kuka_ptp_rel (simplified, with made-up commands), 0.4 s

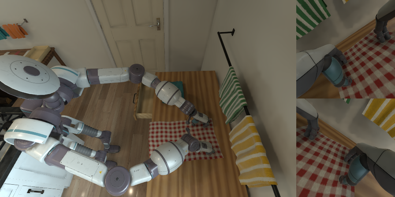R joints 104 21 -94 58 56 -50 51, 989 -88 802, -2 1 -100, 100 0 -2, 59, tips 21 18 153, 30 98 155, 6 98 155. L joints 105 22 -95 57 57 -48 50, 996 111 800, -1 -1 -100, -100 0 1, 59, tips 21 -18 153, 30 -97 154, 6 -98 154. Torso joints 436. Base. Camera 759 -404 1886, -15 57 -81, 99 9 -12

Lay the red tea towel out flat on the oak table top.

R: PTP_REL {A1 -0.02, A2 0.01, A3 -0.04, A4 0.09, A5 -0.56, A6 -0.14, A7 0.85}
R: GRIP(61.1)
R: SET_middle({middle_x 0.1, middle_y 1.0, middle_z -0.5})
L: PTP_REL {A1 -0.07, A2 -0.70, A3 0.14, A4 -1.37, A5 0.54, A6 0.32, A7 -1.45}
L: GRIP(60.2)
L: SET_index({index_x -0.1, index_y -1.6, index_z 1.0})
L: SET_middle({middle_x -1.0, middle_y 0.4, middle_z -0.1})
